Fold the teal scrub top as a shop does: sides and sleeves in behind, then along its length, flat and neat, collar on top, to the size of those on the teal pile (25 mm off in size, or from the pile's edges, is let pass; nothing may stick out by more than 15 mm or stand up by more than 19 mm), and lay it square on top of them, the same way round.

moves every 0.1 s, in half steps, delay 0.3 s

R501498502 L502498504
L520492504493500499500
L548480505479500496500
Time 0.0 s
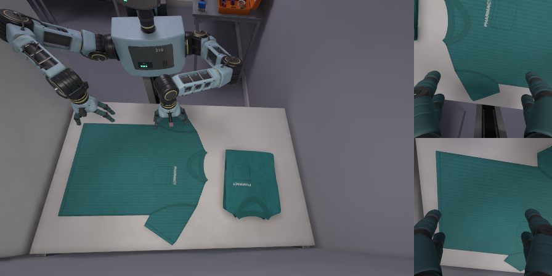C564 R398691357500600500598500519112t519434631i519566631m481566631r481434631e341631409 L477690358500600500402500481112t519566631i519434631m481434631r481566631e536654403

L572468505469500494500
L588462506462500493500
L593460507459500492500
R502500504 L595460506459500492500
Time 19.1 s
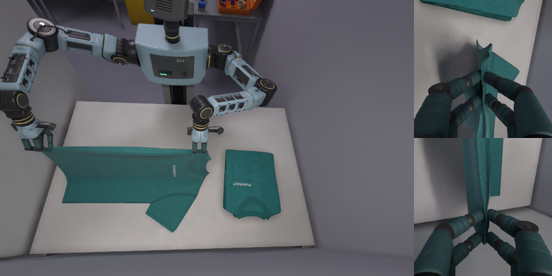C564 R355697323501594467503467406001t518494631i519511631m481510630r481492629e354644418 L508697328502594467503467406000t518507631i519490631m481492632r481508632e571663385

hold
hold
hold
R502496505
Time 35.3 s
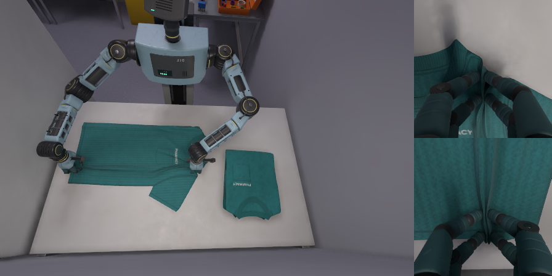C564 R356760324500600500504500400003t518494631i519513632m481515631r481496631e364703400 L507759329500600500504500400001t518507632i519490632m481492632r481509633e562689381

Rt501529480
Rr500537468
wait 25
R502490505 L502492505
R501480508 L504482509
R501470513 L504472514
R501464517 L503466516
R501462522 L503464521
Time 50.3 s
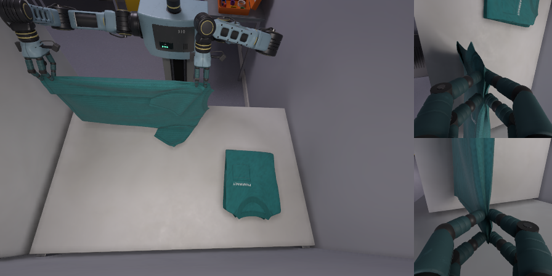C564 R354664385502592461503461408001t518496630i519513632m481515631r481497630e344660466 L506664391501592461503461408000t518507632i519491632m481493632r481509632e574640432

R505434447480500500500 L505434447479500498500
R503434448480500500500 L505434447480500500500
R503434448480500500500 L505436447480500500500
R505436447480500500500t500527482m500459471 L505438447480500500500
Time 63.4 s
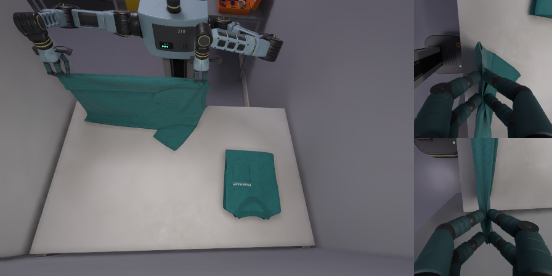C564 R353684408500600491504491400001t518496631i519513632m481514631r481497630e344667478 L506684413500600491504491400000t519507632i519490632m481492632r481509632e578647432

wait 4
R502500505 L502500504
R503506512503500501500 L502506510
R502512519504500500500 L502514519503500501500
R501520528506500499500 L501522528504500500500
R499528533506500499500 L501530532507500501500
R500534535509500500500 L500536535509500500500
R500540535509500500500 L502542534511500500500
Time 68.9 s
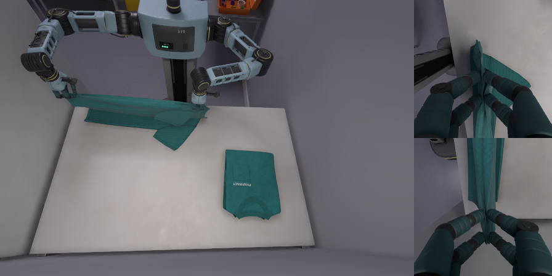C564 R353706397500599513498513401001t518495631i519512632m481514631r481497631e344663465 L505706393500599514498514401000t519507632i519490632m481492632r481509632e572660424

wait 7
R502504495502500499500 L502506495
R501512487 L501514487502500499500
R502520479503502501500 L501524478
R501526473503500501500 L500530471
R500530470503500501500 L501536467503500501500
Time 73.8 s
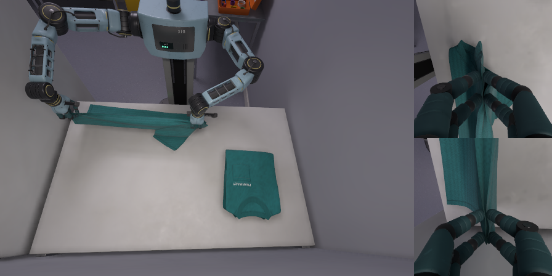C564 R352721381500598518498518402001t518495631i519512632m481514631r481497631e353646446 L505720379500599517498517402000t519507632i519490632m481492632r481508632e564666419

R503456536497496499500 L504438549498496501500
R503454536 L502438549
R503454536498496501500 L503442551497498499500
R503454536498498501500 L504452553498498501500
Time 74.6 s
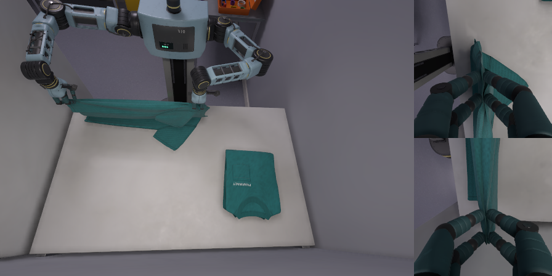C564 R353707392500599514501514401001t518495631i519512632m481514631r481497631e346653461 L505703395500599514501514401000t519507632i519490632m481492632r481509632e572659424

R504476538500496500500 L505494559502496499500
R506484537500496500500e498554514 L504498557
R504490538503496501500e497526519 L503502551503496501500
R503498536503496501500e497510523 L503506547
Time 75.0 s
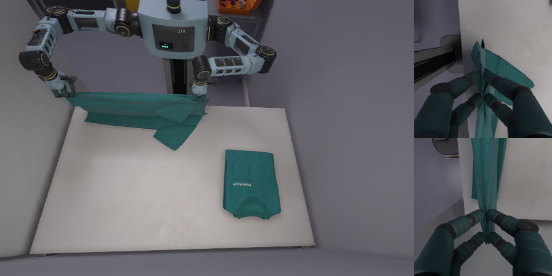C564 R353702398500599513504513401001t518495631i519512632m481514631r481497631e344665465 L505700404499599513504513401000t519507632i519490632m481492632r481509632e575658427

R501500532e497504523 L503508540
R502502523 L502506530
hold
hold
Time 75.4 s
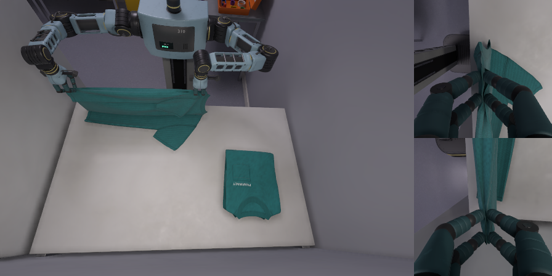C564 R353702403499599514506514401001t518495631i519512632m481514631r481497631e344669468 L506701412499599514506514401000t519507632i519490632m481492632r481509632e578658429

hold
hold
hold
hold
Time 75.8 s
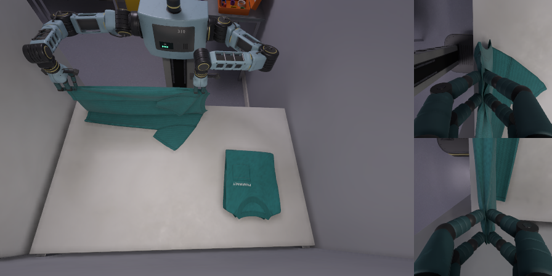C564 R353702404499599514506514401001t518495631i519512632m481514631r481497631e344670469 L505702413499599514506514401000t519507632i519490632m481492632r481509632e578658429

hold
hold
hold
hold
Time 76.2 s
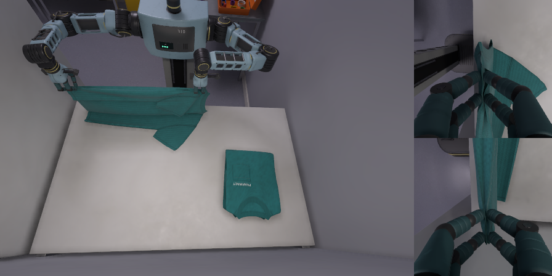C564 R353702404499599514506514401001t518495631i519512632m481514631r481497631e344670469 L505702414499599514506514401000t519507632i519490632m481492632r481509632e578659429

hold
hold
R501504497 L504510498
R502512495 L502520495e500500500
R502518490 L501528488e499504498
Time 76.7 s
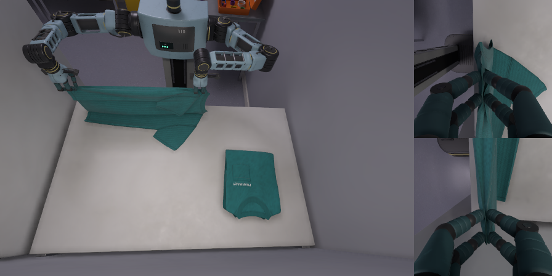C564 R353702404499599514506514401001t518495631i519512632m481514631r481497631e344670469 L505702414499599514506514401000t519507632i519490632m481492632r481509632e578659429

R501522487 L502532484
R501526482 L503534477
R500526480500502500500 L502536471
R500528476 L502536464498502501500
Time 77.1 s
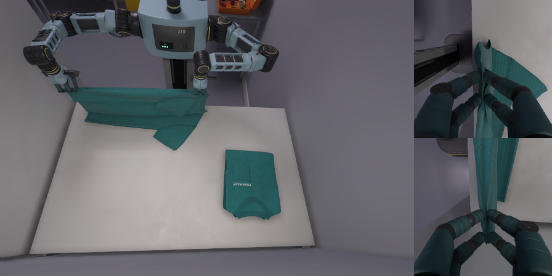C564 R353704403499599514506514401001t518495631i519512632m481514631r481497631e344669469 L505705412499599514506514401000t519507632i519490632m481492632r481509632e578659429

R501528473 L500536461
R500530470498502501500 L501538458500504500500
R501530469498504501500 L502538455
R501532467 L501538453
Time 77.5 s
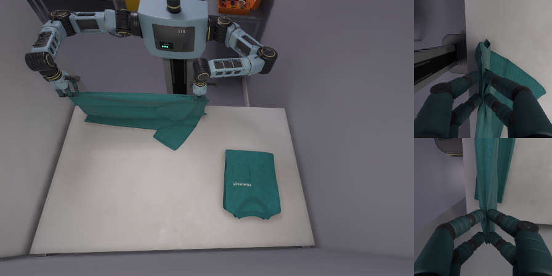C564 R353709399499599515505515401001t518495631i519512632m481514631r481497631e344666466 L505711407499599514505514401000t519507632i519490632m481492632r481509632e577662428

R500532465500504500500 L502538451500502500500
R500530465 L501538449
R499530463503502501500 L502536446502504499500
R501530462503502501500 L501532445
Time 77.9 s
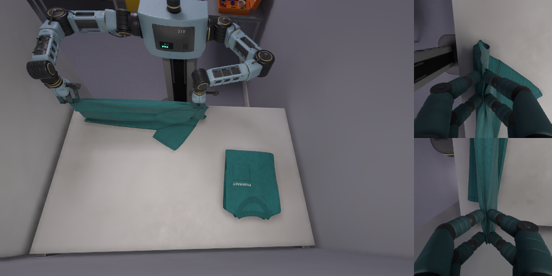C564 R353714394499599514504515401001t518495631i519512632m481514631r481497631e345661461 L505717399499599515504515401000t519507632i519490632m481492632r481509632e574664425

R501530462503504501500 L501532445502504499500
R502528464 L500530445
R502528464500504500500 L500528445501504502500
R500526465e525480447 L500526447
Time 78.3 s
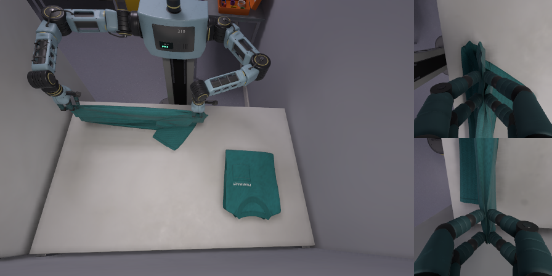C564 R353720387500599516502516401001t518495631i519512632m481514631r481497631e348655453 L505723390500599517502517401000t519507632i519490632m481492632r481508632e569667422

R501526467500502500500e528476446 L499526450500504500500
R501522467500502500500e530478449 L500524452
R500520470500504500500e530484449 L502524455
R500518471e528492455 L501522458498502501500
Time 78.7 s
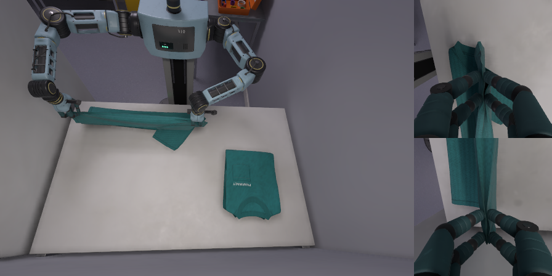C564 R352725381500598517500517402001t518495631i519512632m481514631r481497631e351652445 L505728381500598518500518402000t519507632i519490632m481492632r481508632e564669419

R499518474e526496460 L501520462
R501516478e523500463 L501518467498502501500
R502512479e524498465 L501514473
R502508486 L503510481
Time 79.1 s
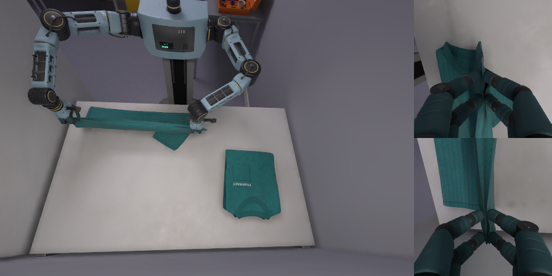C564 R352729376501598518498518402001t518495631i519512632m481514631r481497631e356650438 L505732373500598518499518402000t519507632i519490632m481492632r481508632e559671416

hold
hold
R502498504500502500500
hold
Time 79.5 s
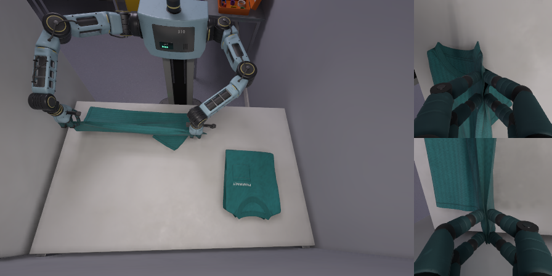C564 R352731372501598517498517402001t518495631i519512632m481514631r481497631e358649434 L505734369500598518498518402000t519507632i519490632m481492632r481508632e556671415

hold
hold
hold
hold
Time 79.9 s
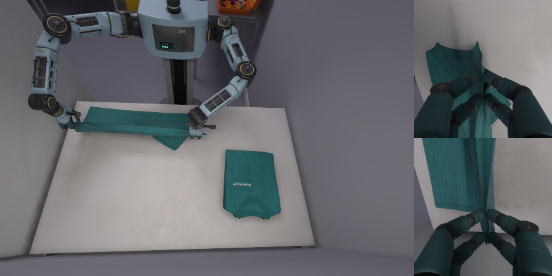C564 R352731372501598517498517402001t518495631i519512632m481514631r481497631e358649434 L505735368500598517498517402000t519507632i519490632m481492632r481508632e556671415

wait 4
R501496506 L502498505 B501500500
R501496508 L501498508 B503500500
R501498513 L501498513 B505500500
R501498517501500502500 L500500515 B506500500
R501498522 L501500522 B508500500
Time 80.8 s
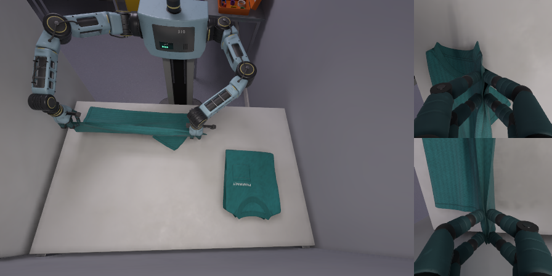C564 R352731372501598517498517402001t518495631i519512632m481514631r481497631e358649434 L505734368500599517498517402000t519507632i519490632m481492632r481508632e557671415

R501496528 L501500528 B510500500
R501498532 L501498532 B512500500
R500498535 L502500534 B513500500
R499498538 L501500537 B514500500
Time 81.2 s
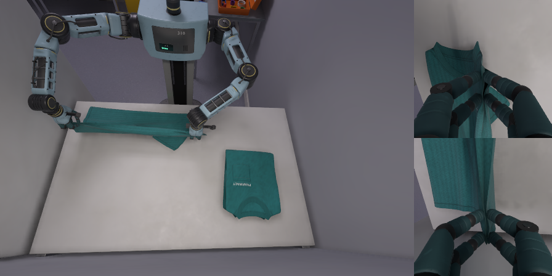C564 R352731371500598517498517402001t518495631i519512632m481514631r481497631e356649434 L505734368500599517498517401000t519507632i519490632m481492632r481508632e559671412

R501498541 L501500541 B514500500
R500498544 L502498543 B515500500
R501498546 L501498546 B516500500
R501498546 L502498543 B516500500
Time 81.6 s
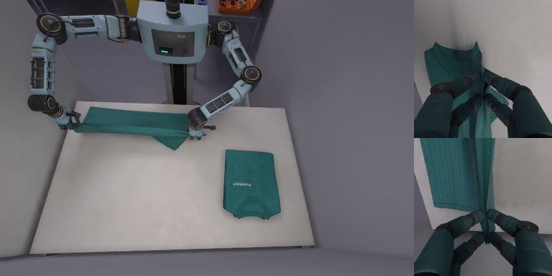C564 R352731371500599517497517402001t518495631i519512632m481514631r481497631e353649433 L505735367500599517498517401000t519507632i519490632m481492632r481508632e562671408

R502498543 L500500544 B515500500
R501498546 L500498544 B515500500
R501498546 L500498544 B515500500
R501498541 L501498541 B514500500
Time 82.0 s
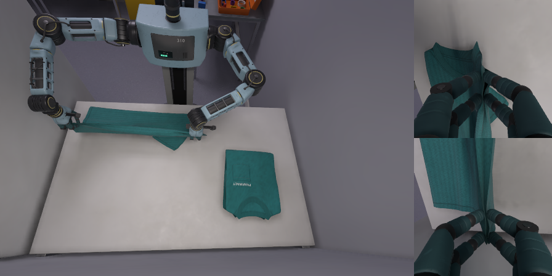C564 R352731371500598517498517402001t518495631i519512632m481514631r481497631e350651434 L505735367500599517498517401000t519507632i519490632m481492632r481508632e566672403

R501498537 L501500537 B512500500
R502498534 L502500534 B511500500
R502498534 L501500532 B510500500
R502498530 L501498526 B509500500
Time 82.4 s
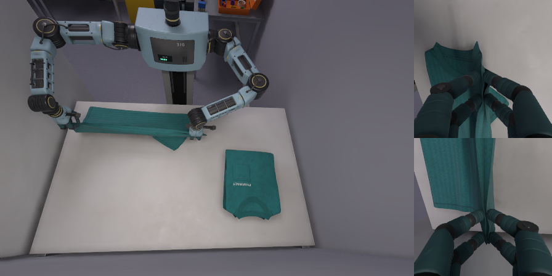C564 R352731371500599517497517402001t518495631i519512632m481514631r481497631e347657436 L505734367500599517498517401000t519507632i519490632m481492632r481508632e569672399

R502498523 L501500522 B507500500
R501498517 L503498516 B504500500
R502498514 L501500513 B502500500
hold
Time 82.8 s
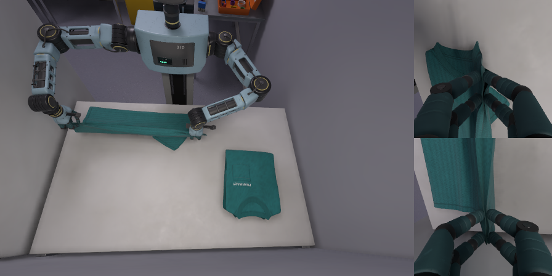C564 R352731371500599517498517402001t518495631i519512632m481514631r481497631e345666438 L505734367500599517498517401000t519507632i519490632m481492632r481508632e571672396

hold
hold
L503498501
hold
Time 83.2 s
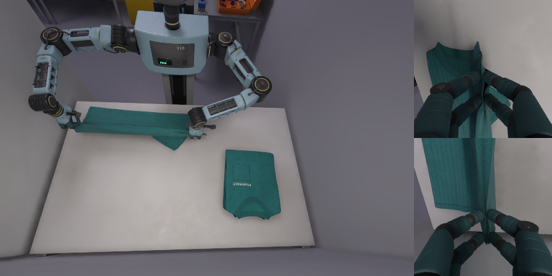C564 R352731372500598517498517402001t518495631i519512632m481514631r481497631e345669439 L505734368500599517498517401000t519507632i519490632m481492632r481508632e571672395

hold
hold
L501500502
hold
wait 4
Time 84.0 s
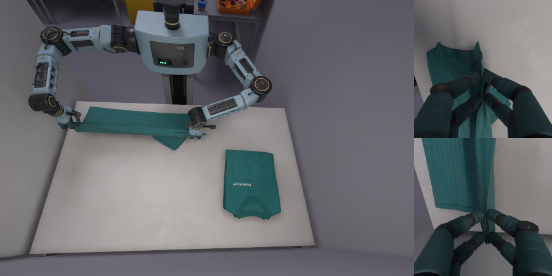C564 R352731372500598518497518402001t518495631i519512632m481514631r481497631e345669439 L505735368500599517498517402000t519507632i519490632m481492632r481508632e571672395

Re502506499
Re502518499
Re504540500
Re508556499
Re513568499
hold
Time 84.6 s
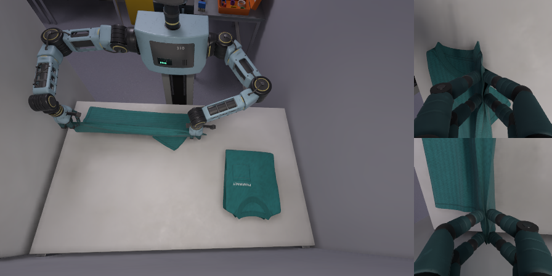C564 R352731372500598517497517402001t518495631i519512632m481514631r481497631e346672439 L505734368500599517498517402000t519507632i519490632m481492632r481508632e571672395

hold
hold
hold
hold
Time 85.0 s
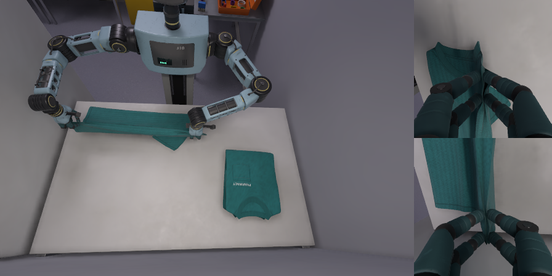C564 R352731372501598517497517402001t518495631i519512632m481514631r481497631e347681439 L504734368500599517498517402000t519507632i519490632m481492632r481508632e571672395

hold
R499502498498500501500 L503502497
R499508492e498492496 L503506492498500501500
R500512485496500500500e498486490 L502510486496500500500
R500514480494500501500e498484486 L502512479494500501500
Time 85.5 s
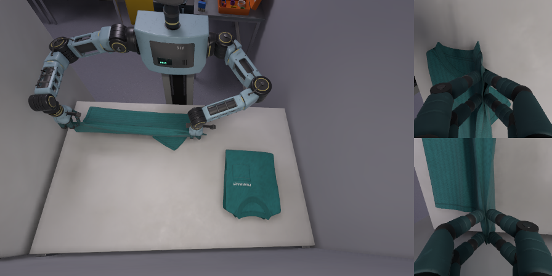C564 R352731372500598517498517402001t518495631i519512632m481514631r481497631e347681439 L505735368500599517498517402000t519507632i519490632m481492632r481508632e571672395

R499516474492500501500e501496487 L502516475494500501500
R500520471491500500500 L502518471494500501500
R501522467491500500500 L501522469491500500500
R500524465489500500500 L501524469491500500500
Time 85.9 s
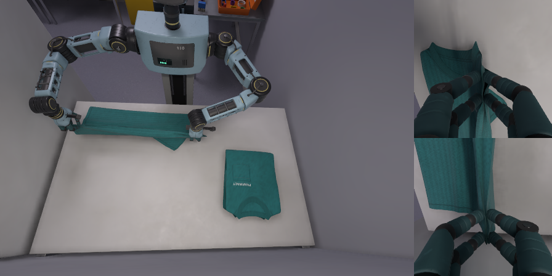C564 R352734368500599515497515401001t518495631i519512632m481514631r481497631e347679437 L505737365500599515498515401000t519507632i519490632m481492632r481509632e570673395

R501524462489498500500 L501526469491500500500
R501526462487498501500 L501528469489498500500
R501528462487498501500 L501528469
R500530465487500501500 L501530467489500500500
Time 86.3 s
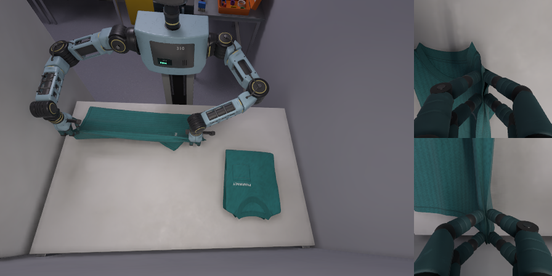C564 R352738362500600510498510400001t518495631i519512632m481514631r481497631e349684434 L505741359501599511498511401000t519507632i519490632m481492632r481509632e569674394

R501532469487500501500 L501530467490500502500
R501536469487500501500 L501532469489500500500
R501536473487500501500 L502532471491500500500
R502536475489500500500 L501532473491500500500
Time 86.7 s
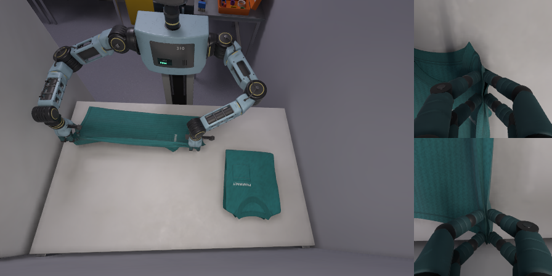C564 R352743356500600503498503400001t518495631i519513632m481514631r481497631e351688431 L504746353500600506498506400000t519507632i519490632m481492632r481509632e567676393

R500536476489500500500 L501530473492500501500
R501536478491500500500 L502528475492500501500
R500532480492500501500 L501526478492500501500
R502530484492500501500 L502526479
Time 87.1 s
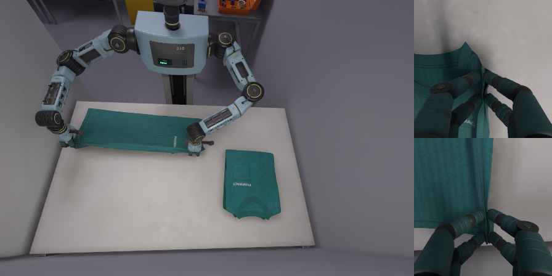C564 R352749351500600497498497400001t518496631i519513632m481514631r481497630e353692430 L504751348500600501498501400000t519507632i519490632m481492632r481509632e565678392

R501526487 L501522482494502501500
R501524488494500501500 L502520486
hold
hold
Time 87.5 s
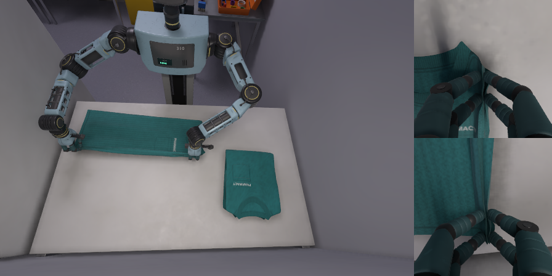C564 R351755348500600493498493400001t518496631i519513632m481514631r481497630e355695428 L504755344500600498498498400000t519507632i519490632m481492632r481509632e563680392

L502502499
hold
hold
hold
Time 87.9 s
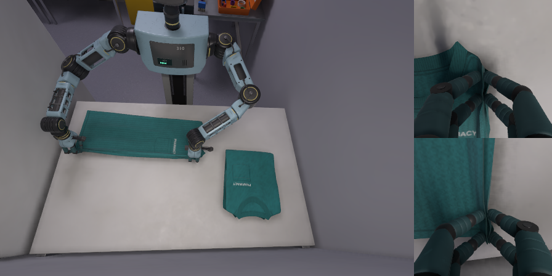C564 R351757347500600491498491400001t518496631i519513632m481514631r481497630e355696428 L504757343500600497497497400000t519507632i519490632m481492632r481509632e562681391

Li500543466
Rt500521486i500463475m500466479r500529477 Lt500477485i500536474m500534474r500466474
Rt500499497i500487492m500489494r500504495 Lt500499496i500511492m500509492r500491492
Rt500476501i500514499m500513500r500476501 Lt500522500i500483499m500481499r500518499
Rt501473501i500522499m500520500r500469501 Lt500527500i500474500m500473500r500526500
Rt501470500i500527500m500524501r500467500 Lt500529500i500469500m500469500r500529500
Rt500486500i500516500m500515501r500481500 Lt500513499i500482500m500482500r500517500
Rt500496500i500506500m500506500r500494500 Lt500503500i500494500m500493500r500506500
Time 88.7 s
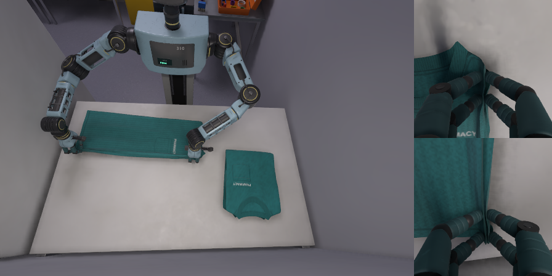C564 R351757347500600491498491400014t518484631i519515631m481517630r481488630e355696428 L504757343500600497497497400013t519516631i519487630m481487630r481514630e562681391

Lm500501500
Rt500502500i500497500m500497500r500503500 Lm500501500r500499500
Rt500505499i500490499m500490499r500509499 Lt500499500i500501500m500501500
R503500501502502499500t500507499i500487498m500487498r500512498
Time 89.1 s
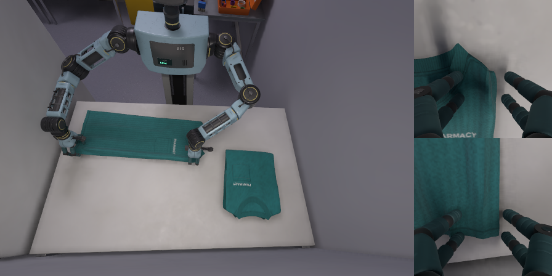C564 R351757347500600491498491400054t519465631i519535631m481535631r481465631e355696428 L504757343500600497497497400054t519535631i519465631m481465631r481535631e562681391

R502500499i500491499m500491499r500509499 L502500499
R503500497503500501500t500504499m500495499 L501502497
R502500495503500501500t500503500i500498500m500498500 L502502495
R501500493503500501500 L501502493
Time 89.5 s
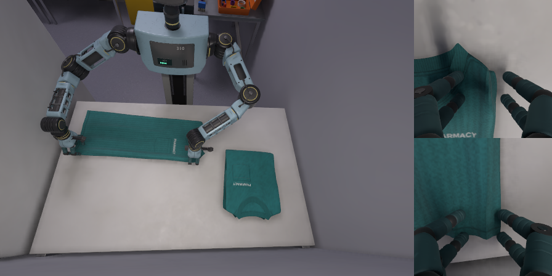C564 R351757346500600492498492400037t519471631i519525630m481525630r481474630e356696428 L504757343500600497497497400052t519534631i519466631m481465631r481534631e562681391

R500502491i500500501m500500501 L502502490502498499500
R501500488502500499500 L501502488
R501500488r500500501 L501500488
R502498486503500501500 L501500487
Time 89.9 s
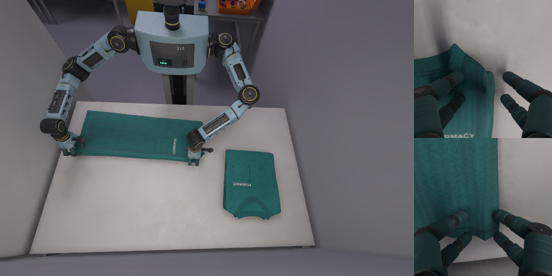C564 R351758345500600493498493400033t519474630i519523630m481523630r481476630e357697425 L504758342500600497498497400052t519534631i519466631m481465631r481534631e561681391

R502498484 L502498484
R502498479503500501500 L500498480
R499498478 L499498478
R501498478 L499498478
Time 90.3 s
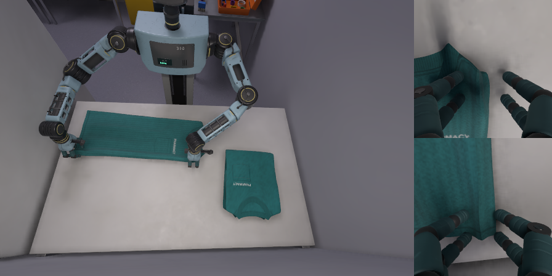C564 R351758343500600495498495400033t519474631i519524631m481524631r481475631e359698422 L504758339500600498498498400052t519534631i519466631m481466631r481534631e559681390

R501498478502500499500 L500500476500500500500
R500496476 L502498475
R502496475503500501500 L501498478
R501490478 L502492479501500502500
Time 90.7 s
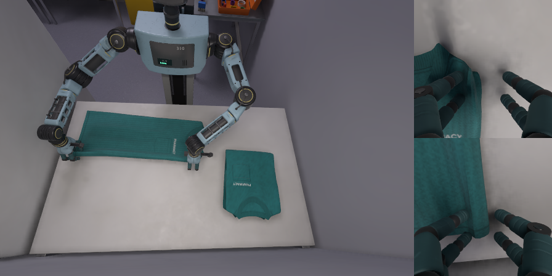C564 R351758339500600496498496400033t519474631i519524631m481524631r481475631e361698417 L504758335500600498498498400052t519534631i519466631m481466631r481534631e556682389

R503486481 L501488482
R503476488503500501500 L502478486
R502468495 L501468493502500499500
R502454504 L502456504
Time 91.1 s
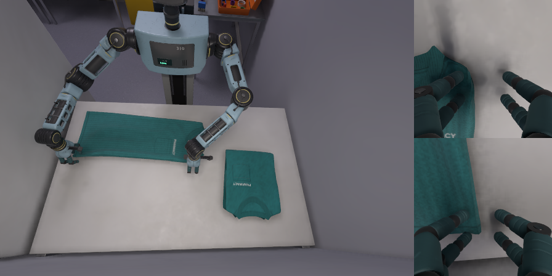C564 R351757335500600497498497400033t519474631i519524631m481524631r481475631e364698412 L504757331500600499498499400052t519534631i519466631m481466631r481534631e553682388

R502446514t500493500i500509500m500509500r500492500 L502448514
R503440527502500499500t500492500i500511500m500510500r500490500 L502442525
R503438536 L503440536
R503450531503500501500 L503452531
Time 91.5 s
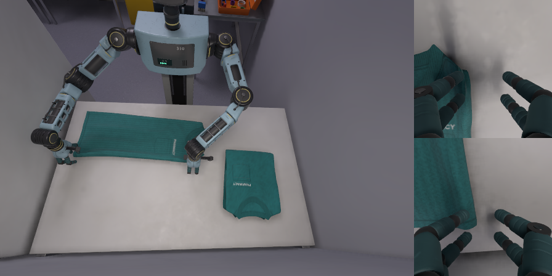C564 R351751334500600499497499400035t519473631i519524631m481525631r481475631e363696411 L504751331500600500498500400052t519534631i519466631m481466631r481534631e554679387

R503468521 L504470523
Ri500501500
hold
hold
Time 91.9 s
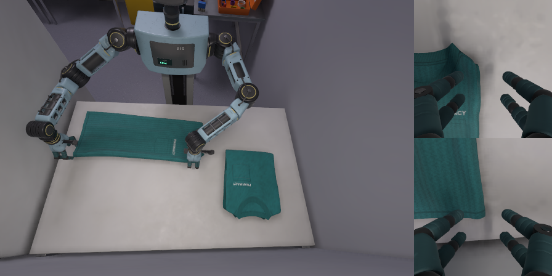C564 R351743339499600499498499400051t519466631i519534631m481533631r481466631e360694415 L504743335500600499498499400052t519534631i519466631m481466631r481534631e559675389

R502498504
R504498505500498500500t500505500i500495500m500495500r500505500 L498498505500502500500t500495500i500505500m500505500r500495500
R515496504500492500500 L489496514500508500500
R527494506500486500500r500505500 L478494523500514500500t500495500i500505500m500505500r500495500
